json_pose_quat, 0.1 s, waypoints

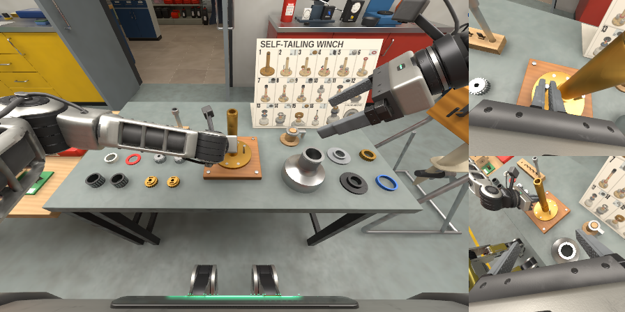R 383 -195 282, 33 55 -77, 86 -51 0, 110. L 497 48 90, 74 0 -67, -1 -100 0, 9. Base. Head 0 50. Camera 117 0 468, 64 0 -77, 0 -100 0
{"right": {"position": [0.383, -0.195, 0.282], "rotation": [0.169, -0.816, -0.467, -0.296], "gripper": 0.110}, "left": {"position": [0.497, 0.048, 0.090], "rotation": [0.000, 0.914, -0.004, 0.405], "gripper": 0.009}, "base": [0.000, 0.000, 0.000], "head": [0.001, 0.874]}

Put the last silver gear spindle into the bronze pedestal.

{"right": {"position": [0.383, -0.195, 0.281], "rotation": [0.170, -0.811, -0.473, -0.298]}, "left": {"position": [0.497, 0.048, 0.086], "rotation": [0.003, 0.914, -0.002, 0.406], "gripper": 0.000}, "head": [-0.010, 0.865]}
